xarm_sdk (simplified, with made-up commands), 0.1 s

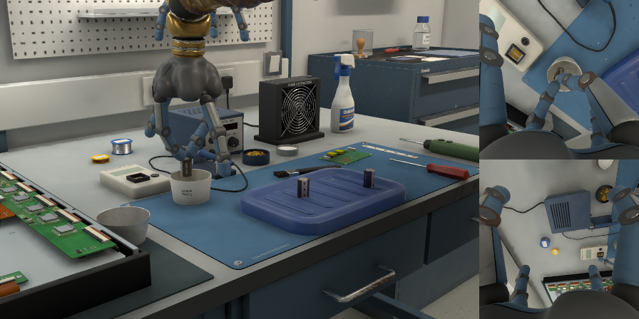R 746 -360 1090, 0 0 -100, 17 99 0, 195, tips 0 -110 179, 109 0 179, 0 109 179, -109 0 179. L 724 21 897, 6 -6 -100, -71 -70 0, 2, tips 0 10 179, 128 0 172, 0 -12 179, -116 0 177. Camera 544 1024 1168, 8 -96 -27, -100 -8 -1
right.set_servo_cartesian([746.1, -359.9, 1090.1, -179.8, -0.2, 170.2])
right.set_gripper_position(850)
right.move_thumb(0.0, -109.6, 178.9)
right.move_index(109.4, 0.0, 179.0)
right.move_middle(0.0, 109.4, 179.0)
right.move_ring(-109.4, 0.0, 179.0)
left.set_servo_cartesian([724.5, 21.0, 897.0, -179.8, -5.0, -45.4])
left.set_gripper_position(9)
left.move_thumb(0.0, 9.8, 178.6)
left.move_index(128.2, 0.0, 171.6)
left.move_middle(-0.5, -11.8, 178.5)
left.move_ring(-115.8, 0.0, 176.6)

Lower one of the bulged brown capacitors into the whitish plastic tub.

right.set_servo_cartesian([746.3, -360.0, 1090.1, -179.8, -0.2, 170.2])
left.set_servo_cartesian([724.6, 22.1, 877.1, -179.8, -5.0, -45.4])
left.set_gripper_position(0)
left.move_thumb(0.0, 1.5, 173.7)
left.move_index(129.6, 0.0, 170.5)
left.move_middle(0.1, 0.9, 171.2)
left.move_ring(-115.9, 0.0, 176.5)
